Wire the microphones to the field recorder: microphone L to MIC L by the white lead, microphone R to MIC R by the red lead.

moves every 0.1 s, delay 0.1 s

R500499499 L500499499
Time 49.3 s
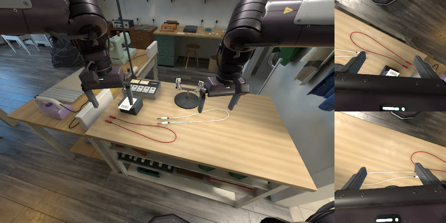C545 R549587333500600500401500487110e599507277 L456579331500600500401500487110e418501265 E493545

B502501501
L499500498 B509504504
R499500499 B517508507
B525512510
B532515513
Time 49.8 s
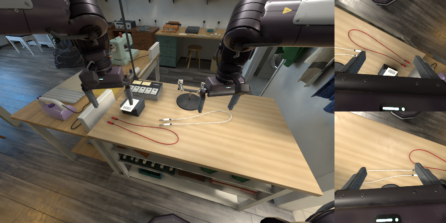C545 R549587334500600500401500487110e598507279 L456579331500600500401500487110e417502266 E493545

B538518516
B542520518
B545521519
B545522519
L500499498 B545522519
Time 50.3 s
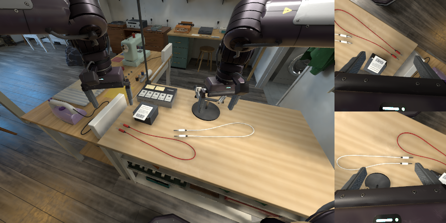C545 R549587333500600500401500487110e601507274 L456579331500600500401500487110e419502263 E493545

B543520518
B539518517
R500499498 B533516514
B526513511
B519509508
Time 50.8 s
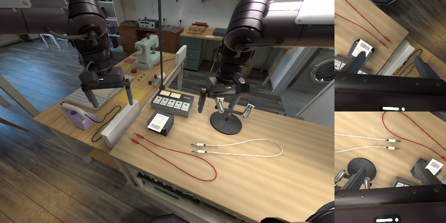C546 R549587332500600500401500487110e601507274 L456579330500600500401500487110e419501262 E493545

B511505505
hold
hold
B500500500
R500503499e496504504 L500503499e503505504
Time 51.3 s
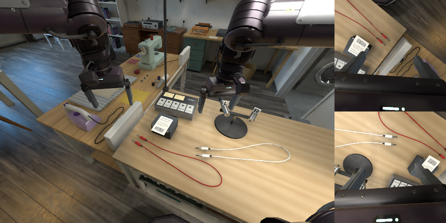C545 R549587333500600500401500487110e599507277 L456579330500600500401500487110e417501265 E493545

R498511501e497511503 L498512501e502512503
R498519501e497518503 L498520501e502519503
R500524499e499522503 L499524499e501523503
R500524498e499523503 L500524498e500523503
R500521498e498521503 L501521498e501522503
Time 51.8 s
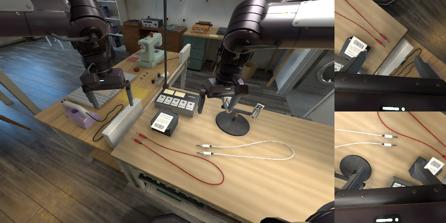C545 R549589333500600500401500487110e600508278 L456581331500600500401500487110e417502265 E493545

R500519498e498520502 L500519498e501521502
R499518499e498520502 L499518498e502521502
R499514499e497519501 L499515499e504519500
R499507499e497511500 Le504512500
hold
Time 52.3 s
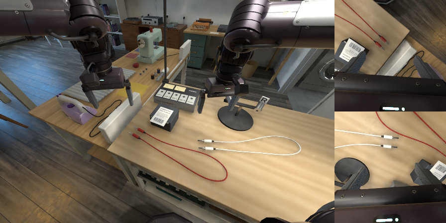C545 R549587333500600500401500487110e599506278 L456579331500600500401500487110e417501265 E493545

R500499498 L500499498
hold
hold
R503504501502495502460
R506509503503490504460
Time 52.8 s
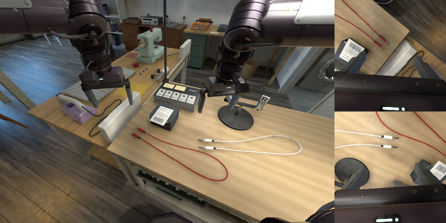C545 R549587333500600500401500486110e599507277 L456579331500600500401500487110e418502265 E493545

R507515505505485507460
R507519506506481508500
R506520506507480509500
R504517505507482509460
R503515503507482508460
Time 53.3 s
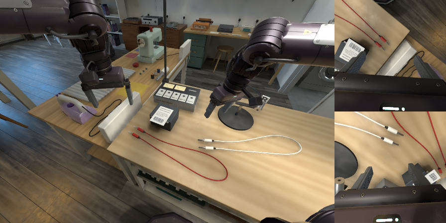C545 R552597337484598508411489455073e610515274 L456579331500600500401500487110e417502265 E493545

R502514502507482507462
R502513501506484507500
R502512500506484507500
R502511500507484507500
R502510499507484507500
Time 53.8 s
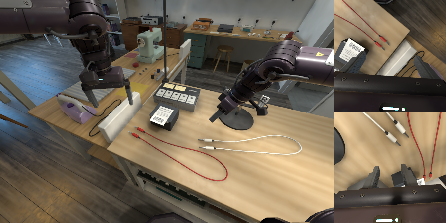C545 R554605338467594511433485427040e619525269 L456579331500600500401500487110e417502265 E493545

R501510498506485506500
R501510498506485506500
R502510497506485506500
R502510496507485506500
R503511494507485506500
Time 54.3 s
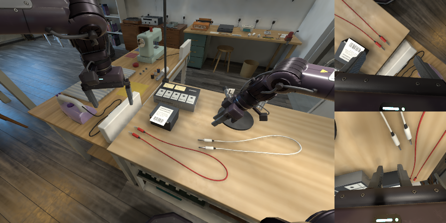C545 R555611338452587510459488410032e625533265 L456579331500600500401500487110e417502265 E493545

R504511493506485506500
R504511492506486505500
R504512491507487505500
R503511491506488504500e504512497
R502510492504491503500
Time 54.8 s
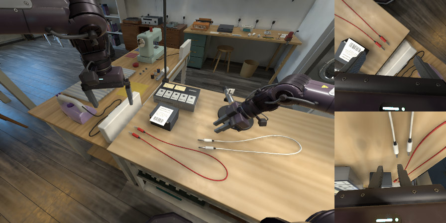C545 R557618334441581506486497401032e628540261 L456579331500600500401500487110e417502265 E493545

R501508494502494502500
R501506496501497501500
R500503497
hold
hold
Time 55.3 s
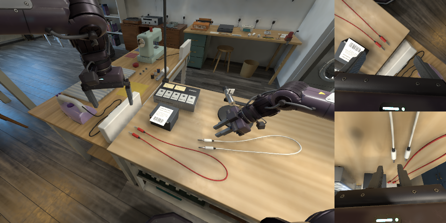C545 R558622332439579504494500400032e629544261 L456579331500600500401500487110e417502265 E493545

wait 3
R499498498
hold
R499498498
hold
hold
R497505497
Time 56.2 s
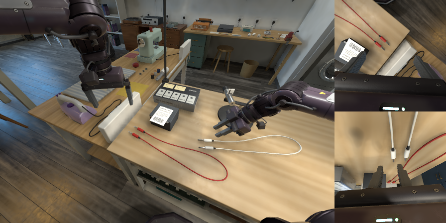C545 R558621332439579504494500400032e629544260 L456579331500600500401500487110e417502265 E493545

R494512495
R491519494
R489522494
R489520495
R491515497501500500500
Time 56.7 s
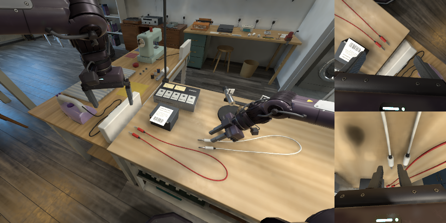C545 R553631330439579503494499400032e628543264 L456579331500600500401500487110e417502265 E493545

R494510499
R497506499
hold
hold
R499499499500500500468
hold
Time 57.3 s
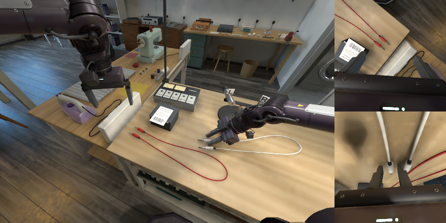C545 R552635330439579504494500400032e627543266 L456579331500600500401500487110e417502265 E493545

hold
hold
R500499498
hold
hold
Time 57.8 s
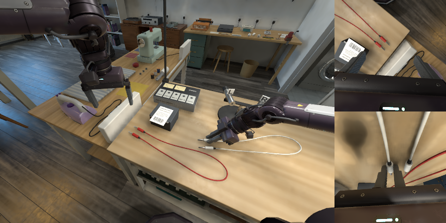C545 R552635330438579504494500400014e627543266 L456579331500600500401500487110e417502265 E493545

hold
R500485500
R500471501501499500500
R501465506507497502500
R503465510514495504500
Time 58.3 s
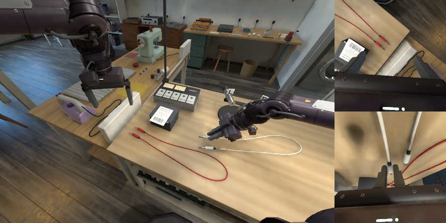C545 R552627331438578505495502400014e628543264 L456579331500600500401500487110e417502265 E493545

R502473512519496508500
R500482513521497510500
R500488513522498510500
R499490513523500508500 L499500499
R498491513524501507500e499536476
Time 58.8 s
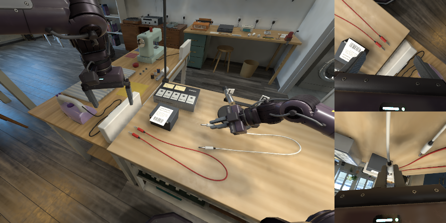C545 R553616338426561528498539408014e633560250 L456579331500600500401500487110e417502265 E493545

R497492514524501505500e497527481
R498493514524501502500e496522486
R497492515525502500500e496517489
R497494515525502497500e497511493
R496494515524503494500e498507498
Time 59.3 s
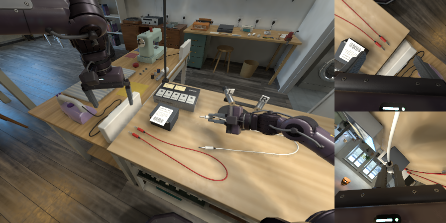C545 R552612347424539553494576435014e631576239 L456579331500600500401500487110e417502265 E493545

R495494516523503492500
R495494516522503489500
R494494516521502487500
R493495516520501485500
R493495516518501484500
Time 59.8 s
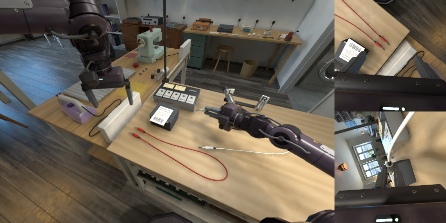C545 R549609357433527569510596472014e631577241 L456579331500600500401500487110e417502265 E493545

R493495516516501483500
R492495515514499482500
R491496514513498481500
R491496514512497481500
R490496515511496480500
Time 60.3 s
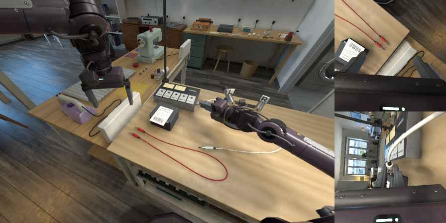C545 R545607366441527576542591500014e629580250 L456579331500600500401500487110e417502265 E493545

R489496515510495479500
R488496515510494479500
R487496516509493478500
R487496517508492478500
R487496517507491478500
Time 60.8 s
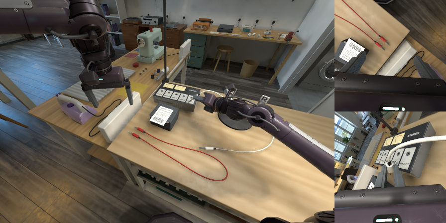C545 R538606377445537575575561525014e621587264 L456579331500600500401500487110e417502265 E493545

R486497516506490478500
R485497517504490478500
R484496518504489479500
R483496519503488479500
R482497521502488479500
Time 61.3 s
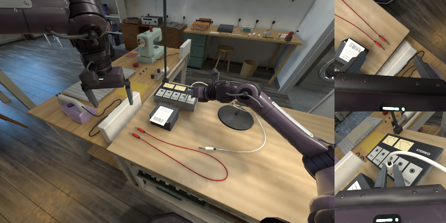C545 R531605386448551569585528544014e613587279 L456579331500600500401500487110e417502265 E493545

R479496523503487481500
R478497524504487484500
R480499522503492490500
R483500518502496495500
R489503511
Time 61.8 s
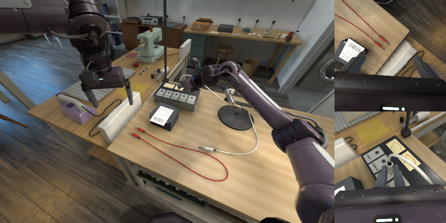C545 R519604400451562561578500562014e595580298 L456579330500600500401500487110e418501265 E493545

R494505505501500500500
R498503502
hold
hold
hold
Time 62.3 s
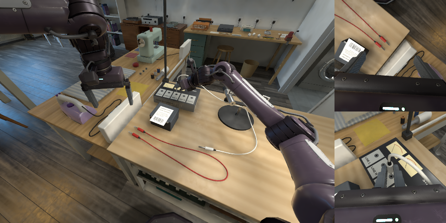C545 R518606402451562562578500562014e593580299 L456579330500600500401500487110e417501265 E493545

hold
R500503498501500500500
R499506497
R499508498
R500509498
R500511498
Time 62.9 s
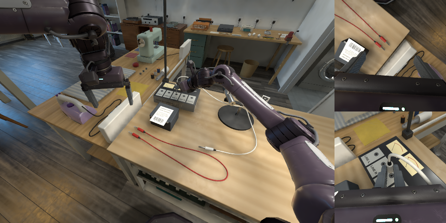C545 R517608402451561562578499562014e594582298 L456579331500600500401500487110e417502265 E493545

R499511499
R499512499
R499513498
R500517498
R500517499
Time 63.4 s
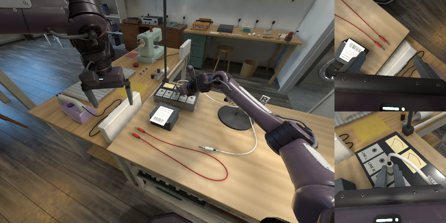C545 R517614402451561563578499562014e594584297 L456579331500600500401500487110e417502265 E493545

R500519498
R500522498
hold
R500512498
hold
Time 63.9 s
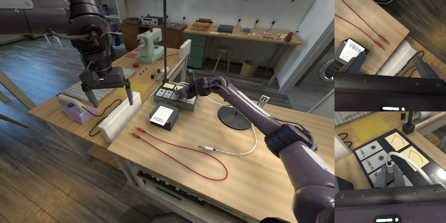C545 R517618403450559564578499562014e594586297 L456579331500600500401500487110e418502266 E493545

hold
R500508498
R500504498
R500501498
R500499498
hold
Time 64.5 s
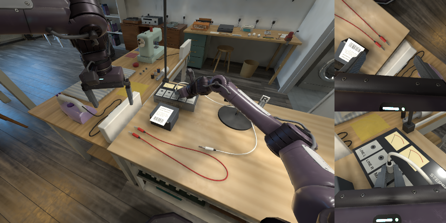C545 R518617402451561562578499562014e594585297 L456579331500600500401500487110e418502265 E493545

hold
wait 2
R500499497
hold
hold
R500499497500500500518
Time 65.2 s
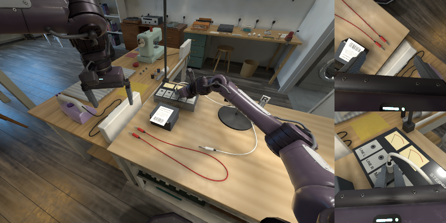C546 R518617402451561562578499562014e594585296 L456579330500600500401500487110e417501264 E493545

hold
R500499498
hold
hold
hold
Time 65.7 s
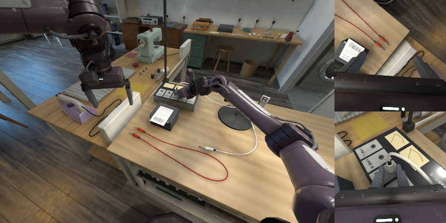C545 R518618401451561562578499562032e595585296 L456579330500600500401500487110e417501265 E493545

R500497498
R503492493
R507485489
R510476486
R509468485
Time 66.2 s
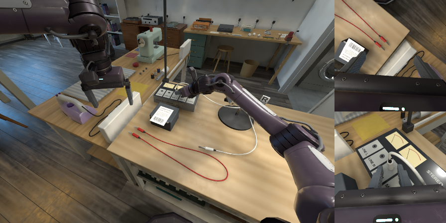C545 R520613398451561562578499562032e597584295 L456579330500600500401500487110e418501265 E493545

R508465486
R506465488
R504469490
R504475492
R503483494
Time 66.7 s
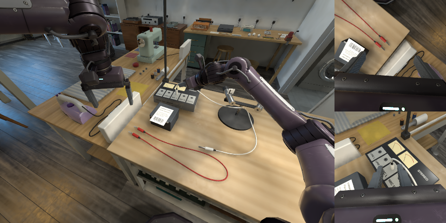C545 R524594392451561563578499562032e603577294 L456579331500600500401500487110e417502265 E493545

R501490496
R500495498
hold
hold
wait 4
R499497499 L499498499
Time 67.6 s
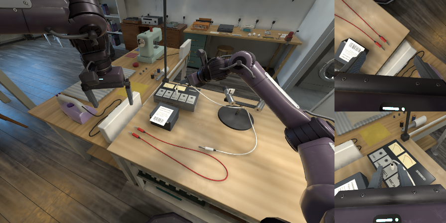C545 R524592391451561562578499562032e603576294 L456579331500600500401500487110e417502265 E493545

R499492499e496496502 L499492499e502493502
R499484499e497488501 L500484498e502484502
R499477498e497480501 L500477498e503479502
R499472498e497477503 L499473498e504478502
R499474499e497478503 L499475498e503479502
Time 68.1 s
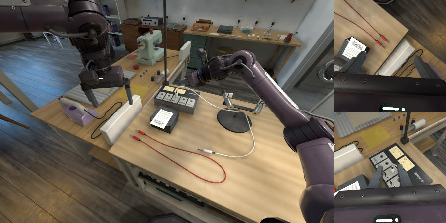C545 R524591391451561562578499562032e602578295 L456578330500600500401500487110e418502264 E493545

R500479499e498480501 L500479499e502481503
R500481499e499481501 L500481499e502481503
R500479499e499480501 L499480499e502481503
R499478498e498480501 L499479499e502481503
R499480498e499481501 L499481499e501481503
